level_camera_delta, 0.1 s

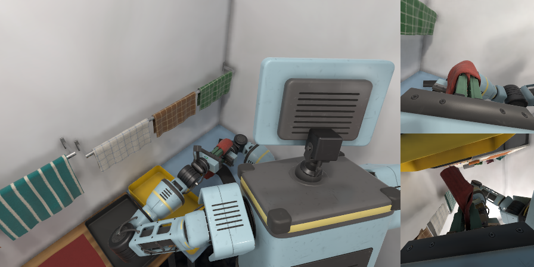R 72 905 715, -70 0 -71, 71 1 -70, 12. L 114 793 728, 67 1 74, 74 -13 -66, 4. Base. Camera 1099, 2 70 72, 100 -2 0

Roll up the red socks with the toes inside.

R499504499500500500499 L500500500500500500501 B500500500
